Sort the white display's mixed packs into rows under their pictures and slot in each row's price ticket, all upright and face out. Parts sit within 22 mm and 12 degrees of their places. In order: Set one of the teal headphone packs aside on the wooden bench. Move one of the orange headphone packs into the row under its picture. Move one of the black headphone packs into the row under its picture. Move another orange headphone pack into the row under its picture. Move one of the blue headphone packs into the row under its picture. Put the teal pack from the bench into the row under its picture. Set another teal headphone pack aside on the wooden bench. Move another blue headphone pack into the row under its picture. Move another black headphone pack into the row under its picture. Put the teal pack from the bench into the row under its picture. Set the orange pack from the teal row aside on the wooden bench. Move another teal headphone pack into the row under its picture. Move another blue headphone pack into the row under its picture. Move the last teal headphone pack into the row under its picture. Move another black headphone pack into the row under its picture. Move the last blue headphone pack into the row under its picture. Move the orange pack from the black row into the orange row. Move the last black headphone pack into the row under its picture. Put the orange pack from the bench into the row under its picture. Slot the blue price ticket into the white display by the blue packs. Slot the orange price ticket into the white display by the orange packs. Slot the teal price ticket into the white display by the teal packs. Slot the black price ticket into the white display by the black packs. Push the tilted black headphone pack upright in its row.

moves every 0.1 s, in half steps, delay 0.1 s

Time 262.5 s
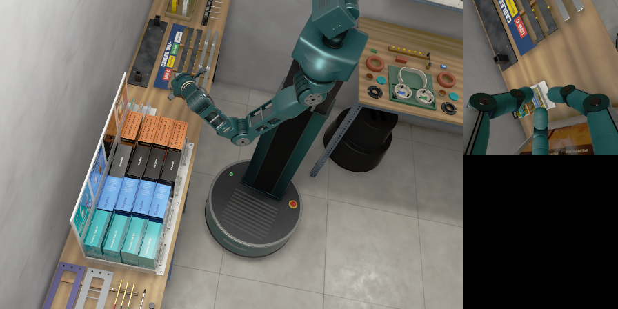C558 R500849526478585548529553420020t500481652i516509652m484509652e564856488

R492512501492498503500
R480522504482496506500
R466536507471494509500
R455548510461490512500
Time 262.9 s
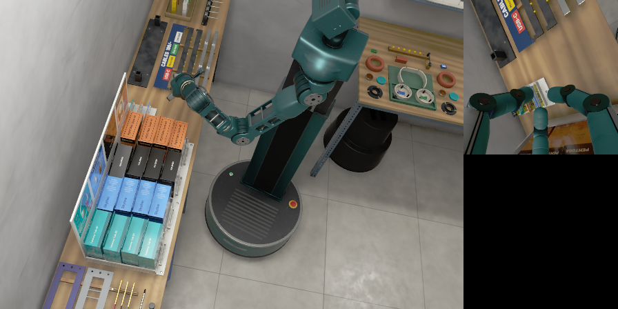C558 R498851526476587543529549418020t500481652i516509652m484509652e564856489

R445558511453486512500
R441562513447484511500
R439562513445484511500
R439564511447486509500
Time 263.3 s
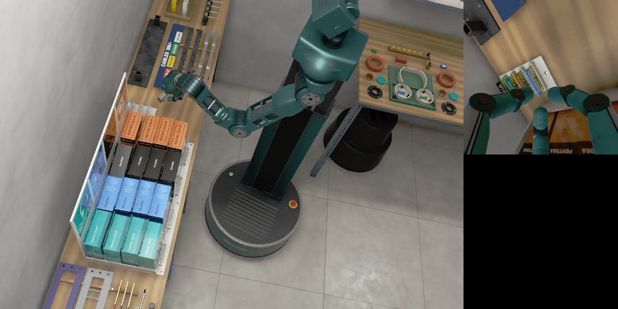C558 R487863527467594510534522409021t500481652i516509652m484509652e563854498

R441562511452486506500
R445558511462488505500
R457546508476492504500
R470532503
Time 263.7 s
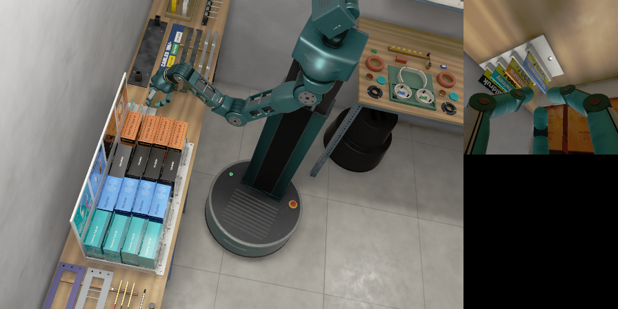C558 R476874528464591478542495409021t500481652i516509652m484509652e560850508

R484516501
hold
hold
hold
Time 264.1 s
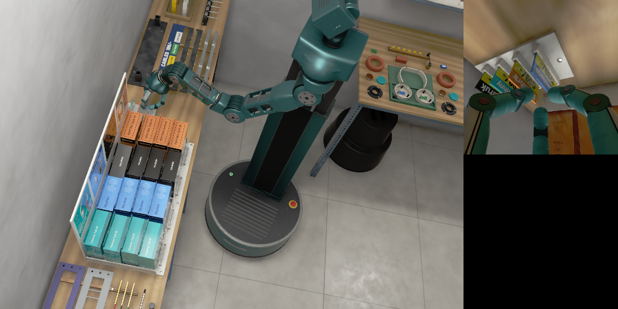C558 R470880529463588471544489411021t500481652i516509652m484509652e558849510

R500514500
R500528500
R500534498
R500530500
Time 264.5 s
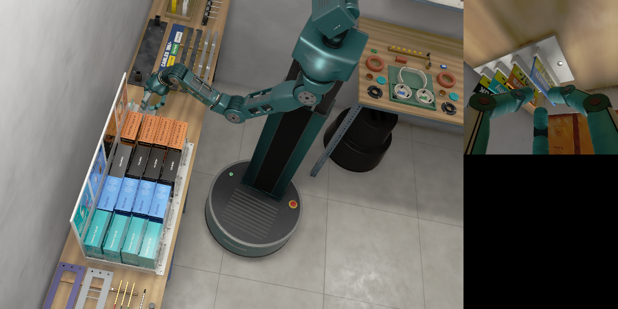C558 R470883529463588471544489411021t500481652i516509652m484509652e559849510

R500520500500502500500
hold
hold
hold
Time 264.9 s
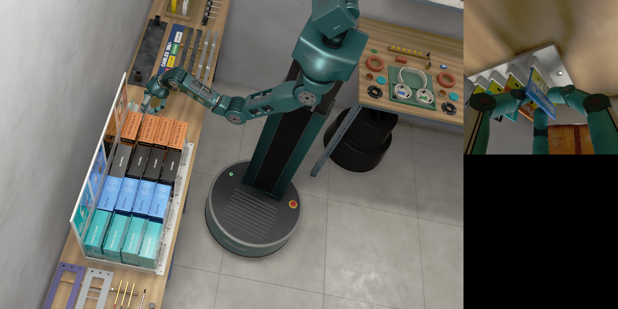C558 R470887529463588471544489411021t500481652i516509652m484509652e560850509

hold
hold
R500500498
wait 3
Rt500505500i497498500m504498500
hold
Rt500505500i496498500m504498500
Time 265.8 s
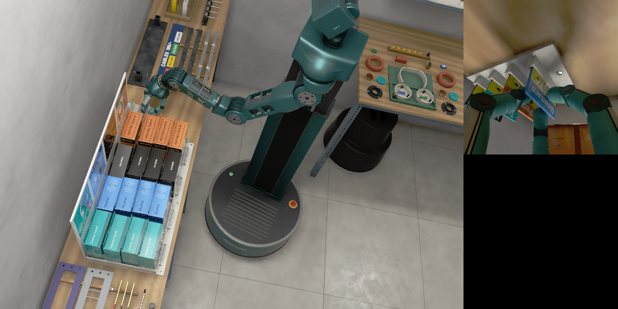C558 R470887529463588471544489411020t500481652i516509652m484509652e560850509

Rt500505500i496498500m504497500
Rt500505500i496498500m504498500
Rt500505500i496498500m504497500
Rt500505500i501500500m505497500
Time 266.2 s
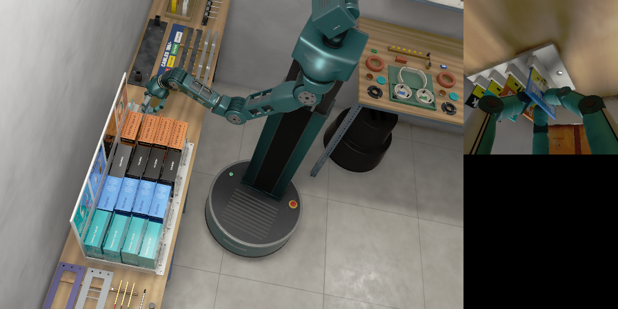C558 R470887529463588471544489411008t500489652i512507652m489506653e560850509

Rt500505500m505497500
Rt500500499m506497499
Rt500503498i492496497m506497496
Rt500507495i487493494m510494492
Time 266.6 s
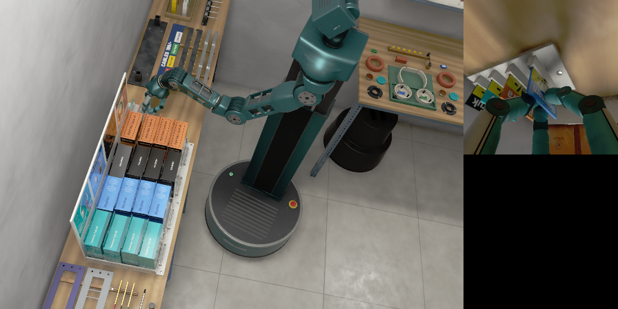C558 R470887529463588471544489411004t500493653i513507653m492505654e560850509

Rt500511494i484491491m513492490
hold
Ri486492492
hold
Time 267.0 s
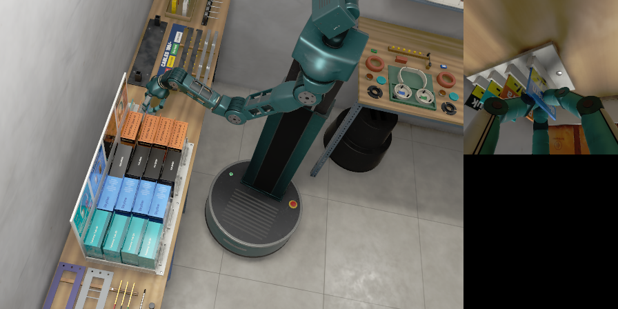C558 R470887529463588471544489411001t500494651i510506652m493504652e560850509

hold
R498488500
R500476500
R500468500
R500464500
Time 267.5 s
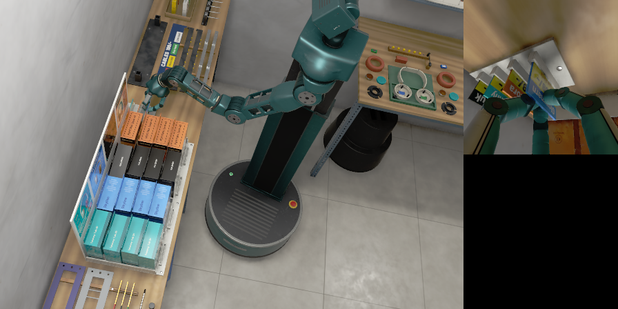C558 R470884529463588471543489411001t500494651i510506652m493504652e559850509

R500466500i486492492
R500474500
R500486500
hold
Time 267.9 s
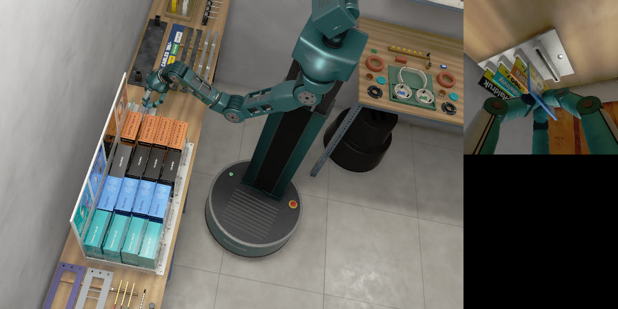C558 R470878529463588471544489411000t500494651i510506652m493504652e558848510

hold
hold
R520500496
R541500492
R571500490
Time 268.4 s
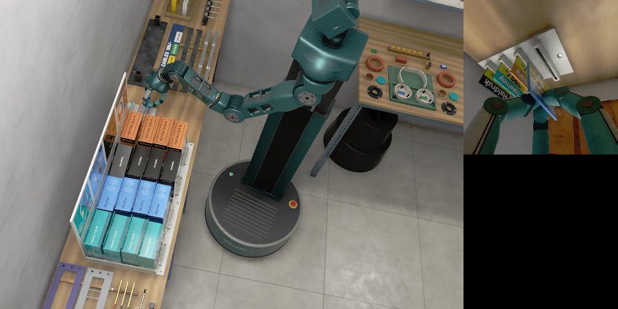C558 R471878528463588471544489411000t500494651i510506652m493504652e558849510

R593498486
R609500482
R613502482
R615502482
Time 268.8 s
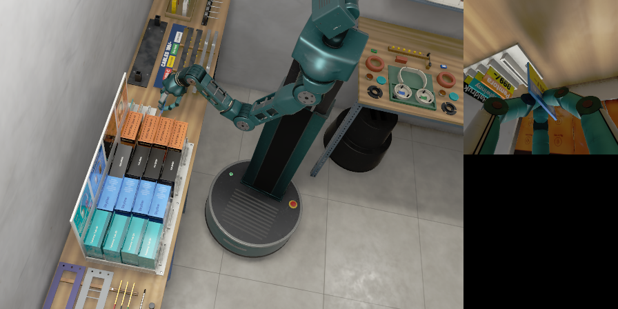C558 R489877526462588472543490410000t500494651i510506652m493504652e572858506

R615500482
R612500474
R605502463
R585502436498498498500
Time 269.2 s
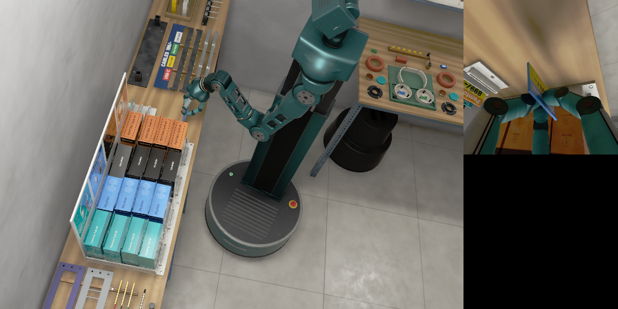C558 R513877521462588472543490410000t500494651i510506652m493504652e589866501

R558502410
R525502393
R500502388496500500500
R486502387
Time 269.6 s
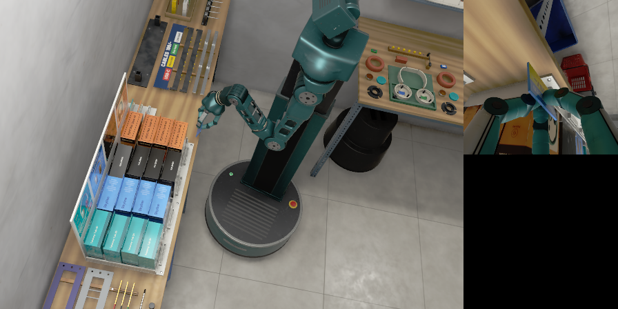C558 R526878504463588471544489411000t500494651i510506652m493504652e603869494

R482502387
R482500385496498500500
R482500385
R482500385
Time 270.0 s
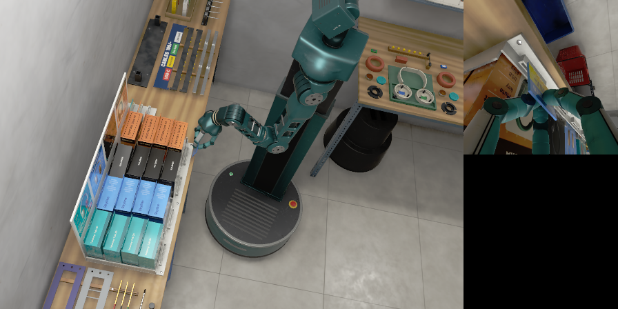C558 R523878480462587470544488411000t500494651i510506652m493504652e601869490

R482500387496500500500
R482500387
R482500387
R484500387496498498500
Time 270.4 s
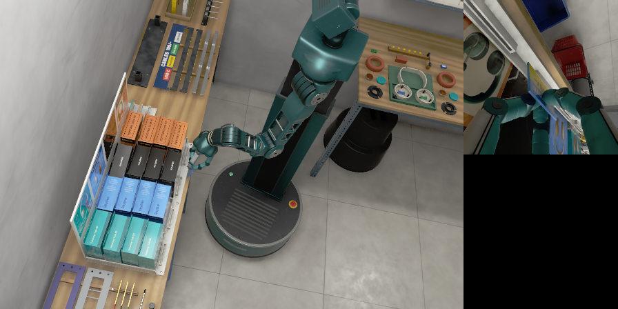C558 R519878456462587468544486411000t500494651i510506652m493504652e594867483

R484500385
R482500387496500500500
R480502389
R475506400494500501500
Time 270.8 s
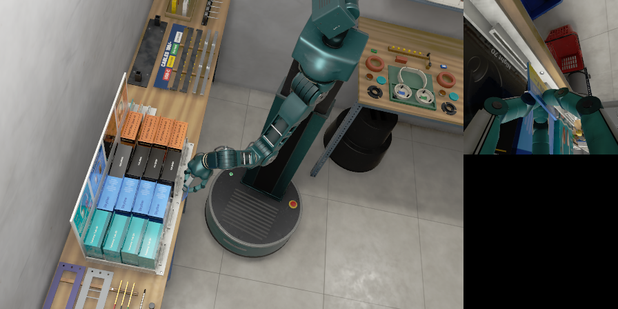C558 R516878435462586467544485411000t500494651i510506652m493504652e586863471

R470510412492498501500
R468512437490498501500
R472512460492500501500
R482508483
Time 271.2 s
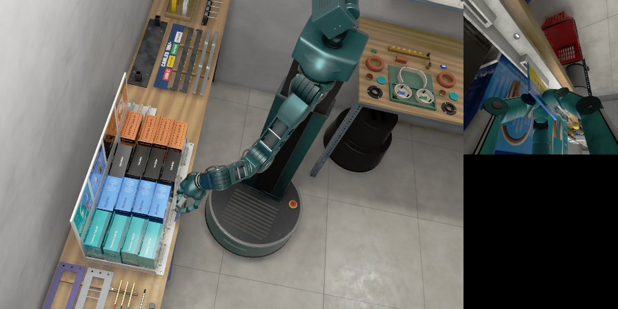C558 R510880415462585463544482412000t500494651i510506652m493504652e581858461

R493502495
hold
hold
R498502502500498500500
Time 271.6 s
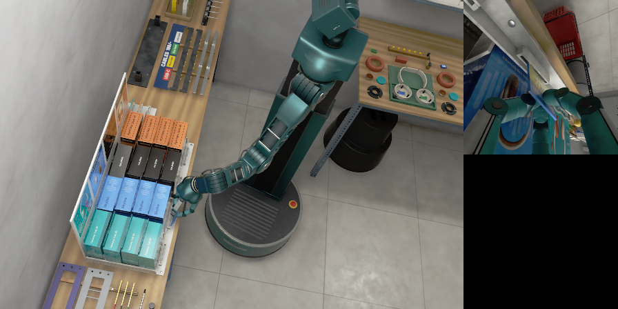C558 R507881411462584461544480413000t500494651i510506652m493504652e579857460

R496506502
R494508503500498500500
R494508503
R494508503
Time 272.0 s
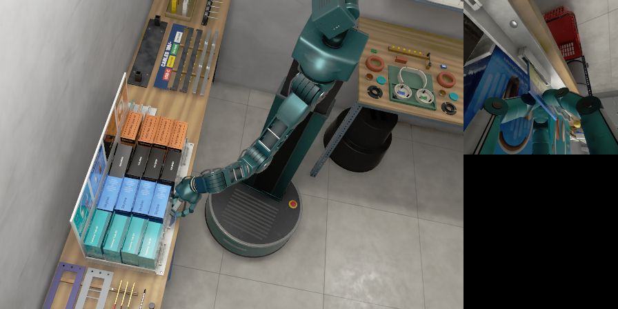C558 R506882411462584461545480413000t500494651i510506652m493504652e579857461

R494508503
R494506505
R495506507
R497504506502500500500
